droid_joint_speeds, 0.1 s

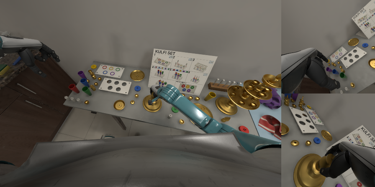R joints 16 24 -44 115 4 -78 41, 407 -109 109, -1 0 -100, 99 16 -1, 37, tips 15 21 124, 24 74 125, 6 74 125. L joints 32 61 1 125 68 -97 23, 410 351 394, 0 0 -100, -98 20 0, 50, tips 15 -2 125, 15 -91 126, 6 -43 74. Torso joints 441. Base. Head -3 59. Camera 99 -3 663, 52 -3 -85, -5 -100 0

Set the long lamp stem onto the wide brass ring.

[-0.12, -0.87, 0.12, -0.38, -1.28, -0.97, 1.18, 0.77, 0.000, 0.000, 0.000, 0.000, 0.000, 0.000, 0.000, 0.000, 0.000, 0.02, -0.01, -0.02, -0.01, -0.01, 0.00, 0.00, 0.48, 0.000, 0.000, 0.000, 0.000, 0.000, 0.000, 0.000, 0.000, 0.000, 0.000, 0.000, 0.000, 0.00, 0.00, 0.00]
